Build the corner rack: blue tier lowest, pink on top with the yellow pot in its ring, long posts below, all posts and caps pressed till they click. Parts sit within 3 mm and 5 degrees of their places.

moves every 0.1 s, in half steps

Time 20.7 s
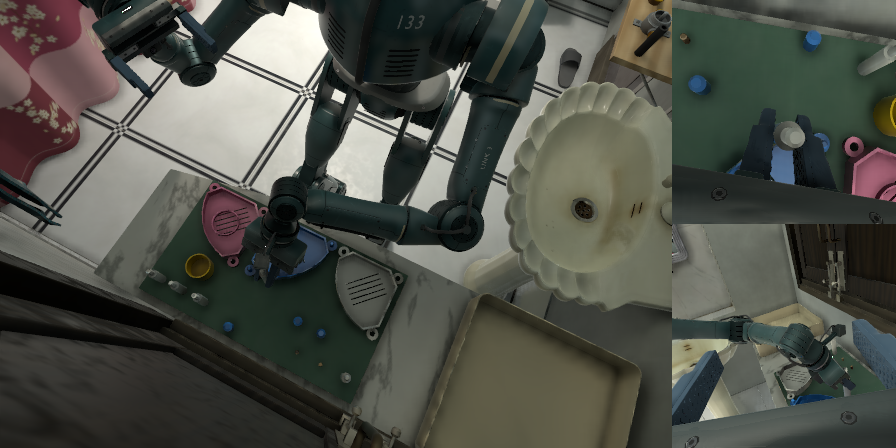C570 R446622354571507430430501429110e424687416 L468701295472585455415500552016e558667312

L457506565e452484510
L468504547500500500500e465488509
L483502525
hold
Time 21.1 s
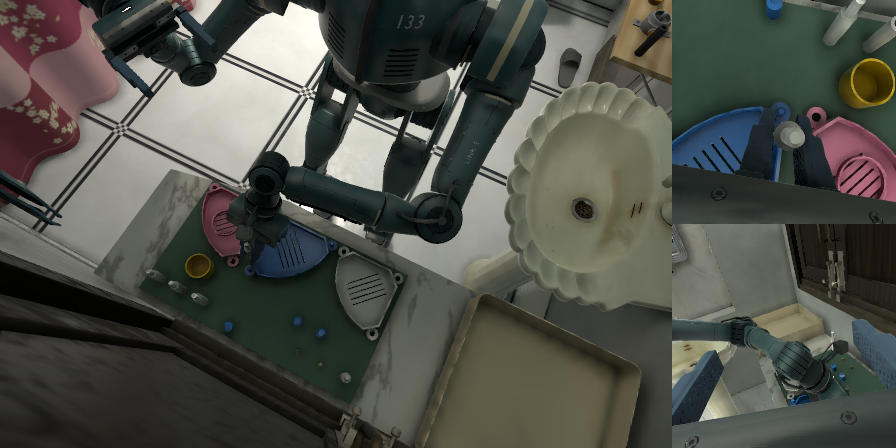C570 R446622354571507430430501429110e424687416 L461702306472585455414499552016e550665314

hold
hold
L494502487
L489504474
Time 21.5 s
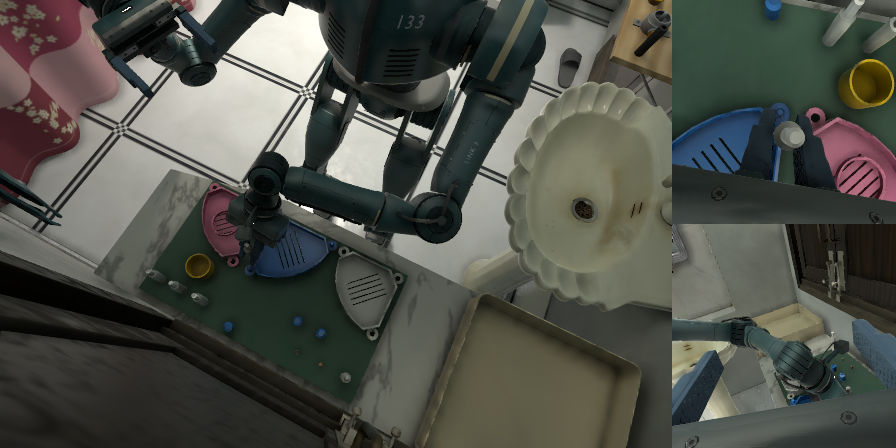C570 R446622354571507430430501429110e424687416 L461702304472585455414499552016e549665314

L487504475
L489504481
L493506490
L498508496
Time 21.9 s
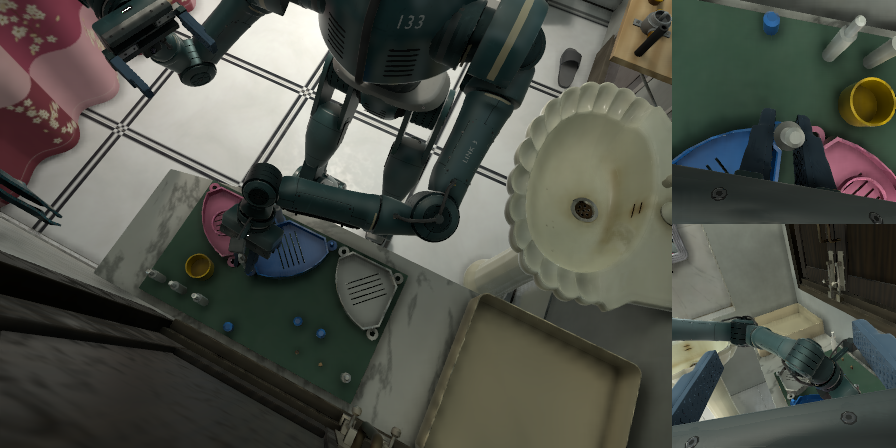C570 R446622354571507430430501429110e424687416 L458703300472585455414499552016e548664314

L500510500
L500512500
L500514500
L500516500
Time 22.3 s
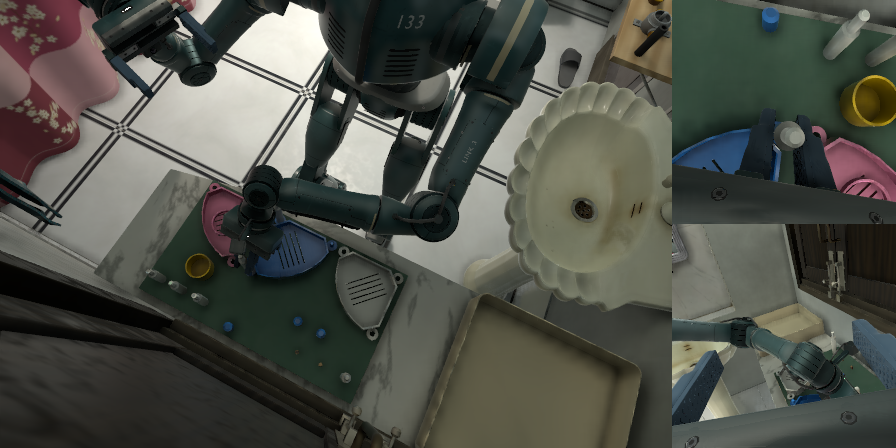C570 R446622354571507430430501429110e424687416 L458705300472585455415499552016e548665315

hold
hold
hold
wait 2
L501500502
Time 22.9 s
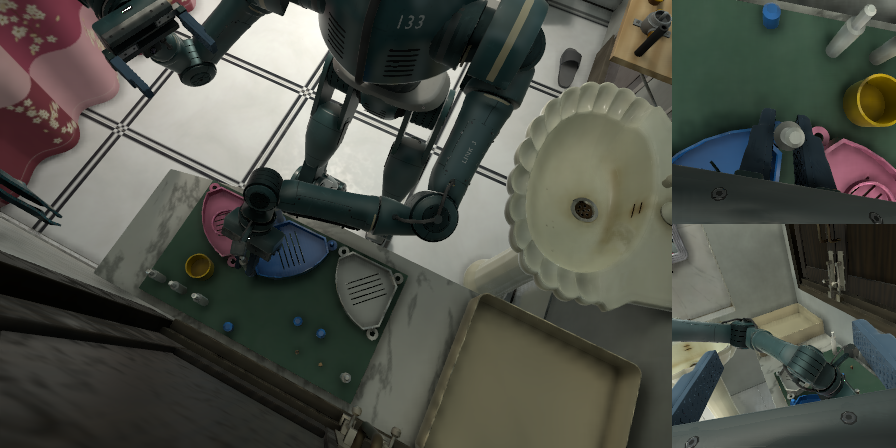C570 R446622354571507430430501429110e424687416 L458707300472585455414499552016e548666315

hold
hold
hold
L500508500
L500516500
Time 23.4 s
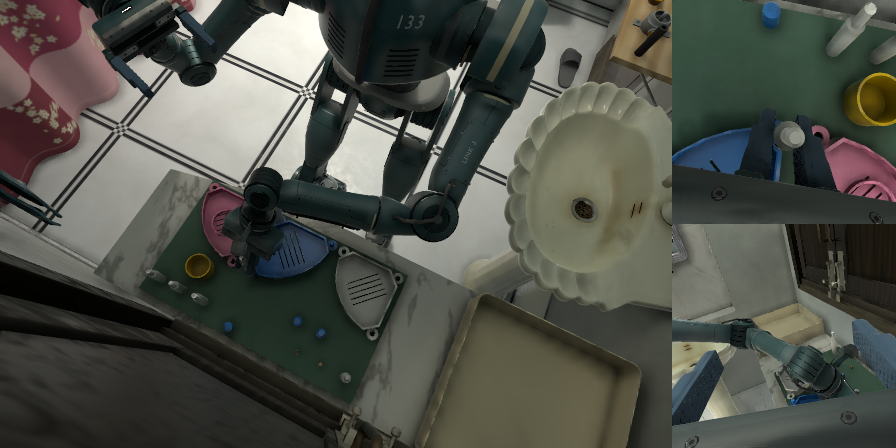C570 R446622354571507430430501429110e424687416 L458708300472585455414499552016e548666315

L500518500
L501522502
L501526502
L503530501
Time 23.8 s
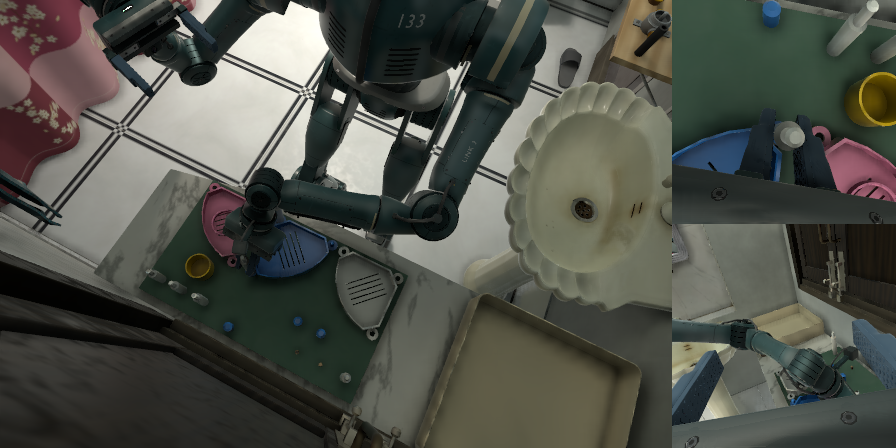C570 R447621354571507430430501429110e424687416 L458708300472584454414499552016e548666315

L501530502
hold
hold
L500516500
L500502500
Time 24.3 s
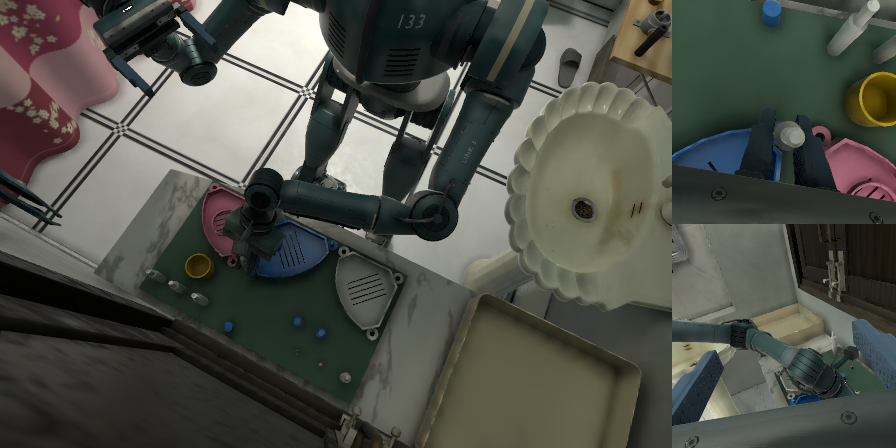C570 R447622354571507430430501429110e424687416 L458708300472585455414499552016e548666315

L498500501
L498500501500500500515
hold
hold
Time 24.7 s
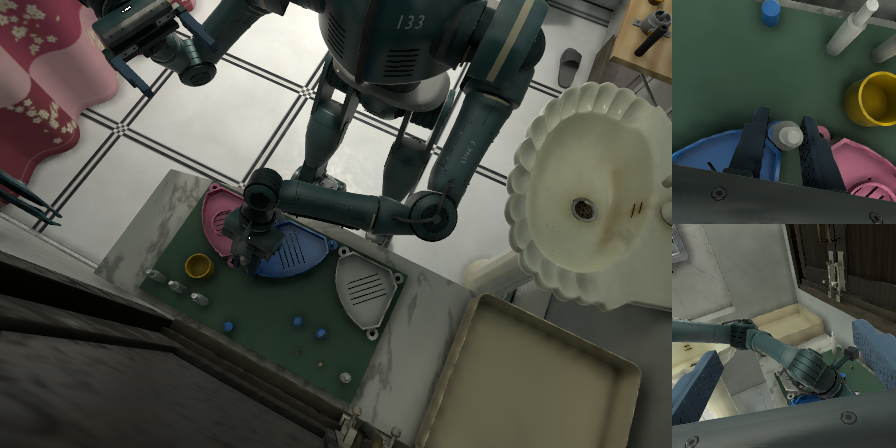C570 R446622354571507430430501429110e424687416 L458708300472585455414500552030e548666315

hold
L499496498
L491480484
L481460467501500502509
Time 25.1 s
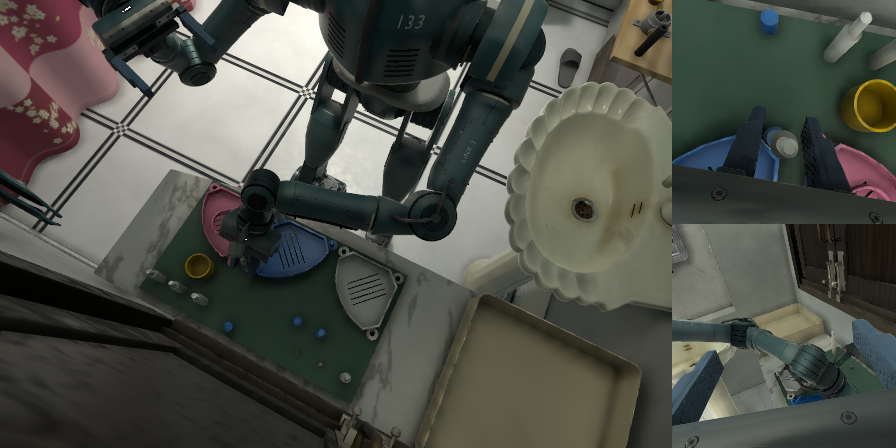C570 R446621354571507430430501429110e424687416 L457706299472585455414500552031e547665315

L484446448
L500440435
L530450430500502500500
L562472433
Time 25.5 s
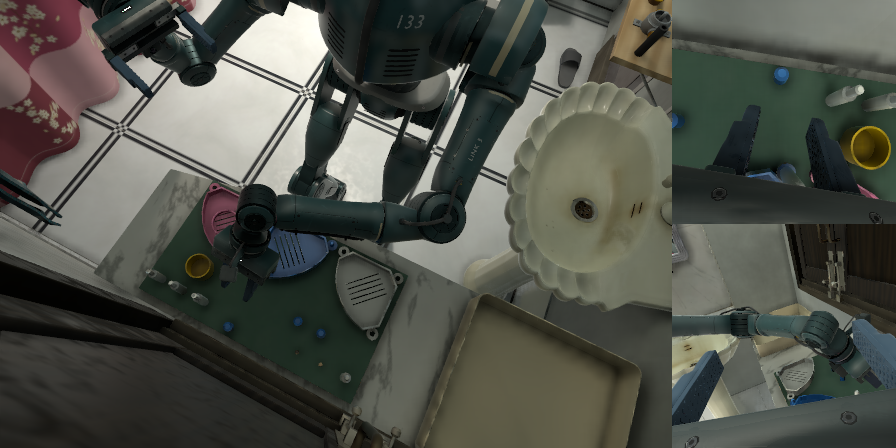C570 R446622354571507430430501429110e424687416 L458695286472585455415499552040e548658311

L583492441500502500500
L594502450
L599508456499502498500
L599512456
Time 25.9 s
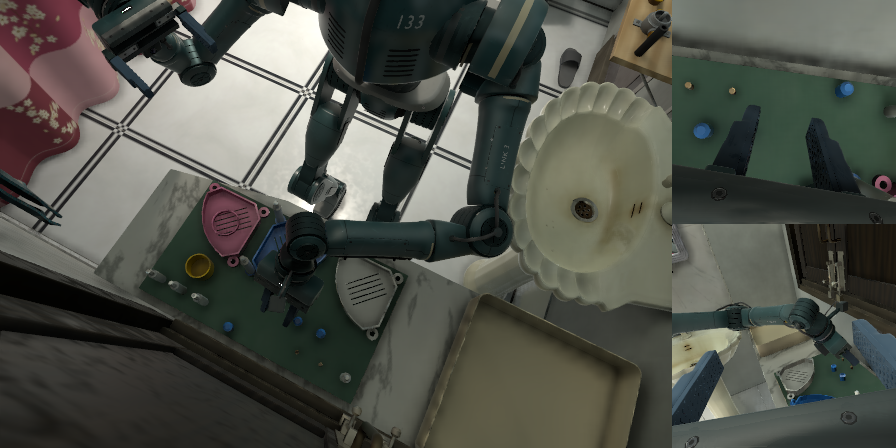C570 R446622354571507430430501429110e424687416 L477694274471585456415499553040e568659305

L597512457500502500500
L597510457
L596510455502502499500
L595510452502504499500
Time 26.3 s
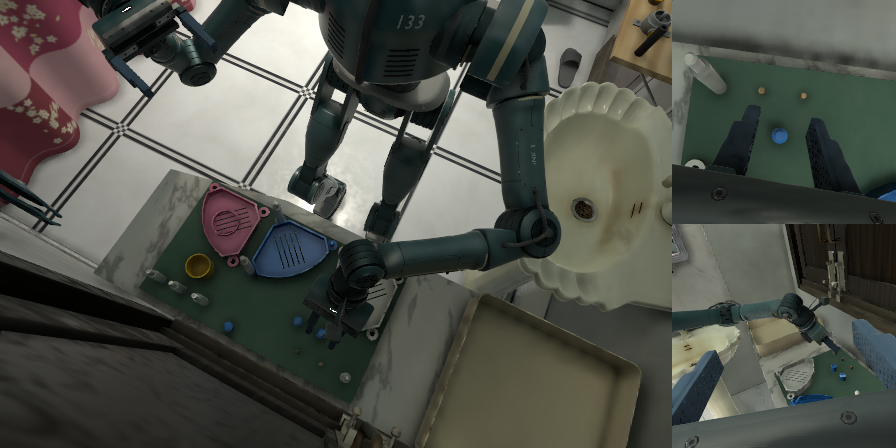C570 R446622354571507430430501429110e424687416 L499697264471585456416499555040e588659305

L582510444500506500500
L568510437499508498500
L537508440501508497500
L506506449502508499500
